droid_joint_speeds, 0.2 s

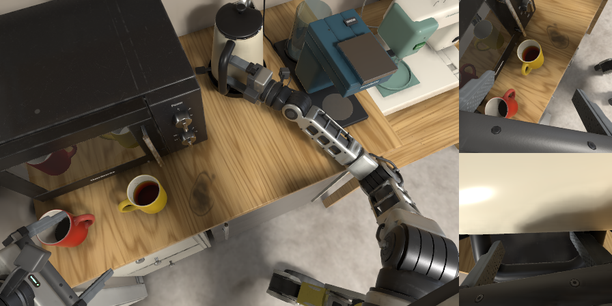R joints -4 42 25 97 56 -17 -107, 524 -548 126, 98 -18 2, 1 -6 -100, 92. L joints 113 7 -99 41 139 -82 94, 565 -29 279, 0 -58 -81, -85 43 -31, 110. Torso joints 410. Camera 332 -82 790, 13 -34 -93, -93 -38 1

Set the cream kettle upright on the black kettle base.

[0.00, 0.00, 0.00, 0.00, 0.00, 0.00, 0.00, 0.00, 0.00, 0.00, 0.00, 0.00, 0.00, 0.00, 0.00, 0.00, 0.000]
